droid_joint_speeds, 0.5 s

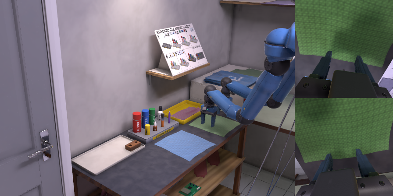R joints -6 14 93 0 -107 -85, 518 -172 43, 0 0 -100, 100 1 0, 60. L joints -22 19 85 0 -105 -67, 515 35 42, 0 0 -100, -100 -1 0, 60. Torso joints 688. Base. Camera -414 1703 938, 61 -71 -36, -76 -66 0

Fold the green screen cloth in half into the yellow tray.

[0.01, -0.02, -0.14, 0.00, 0.16, -0.01, 0.36, 0.00, -0.01, -0.15, 0.00, 0.16, 0.01, 0.36, 0.000, 0.000, 0.000, 0.000]
